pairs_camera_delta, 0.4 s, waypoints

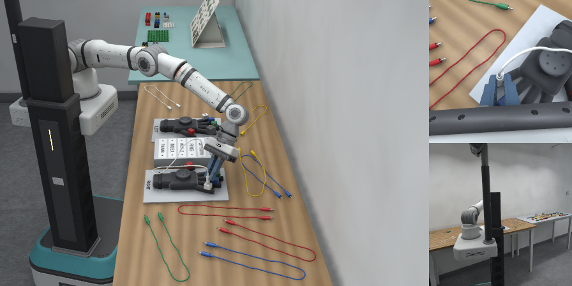R -15 110 1738, -41 91 4, -72 -35 61, 11. Base. Camera 1051, 1 -86 -51

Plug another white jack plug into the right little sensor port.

position x=-1 y=+12 z=+6 rotation rx=+1.1 ry=-0.1 rz=-0.7 grip=-10 | base forward=+1 left=+0 turn_left=+0.0
